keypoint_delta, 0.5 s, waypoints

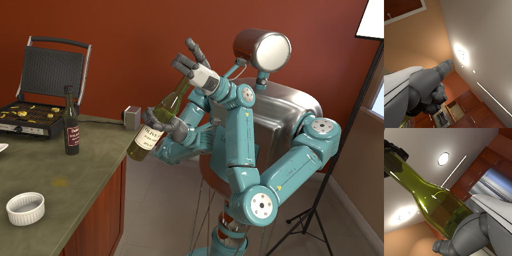R -70 239 566, -37 -23 -90, -82 -38 44, 0, tips 17 26 125, 20 43 108, 4 37 104. L -41 83 627, -87 -37 31, 29 13 95, 0, tips 64 -96 79, 22 -40 69, 5 -37 69. Camera 580, 5 39 92, 99 -14 0

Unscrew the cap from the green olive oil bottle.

R501495500497508499496508499t505523495i501486490m499490483 L501502508493494478496496477t500500500i500498491m500495489
